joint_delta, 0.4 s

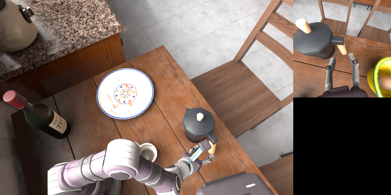R joints 59 46 -23 110 -40 -15 -50, 187 -315 83, 56 -44 -70, -37 -89 26, 38. Camera 36 -207 713, 42 17 -89, 29 -96 -5

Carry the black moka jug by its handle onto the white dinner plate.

R493637541331557495582500
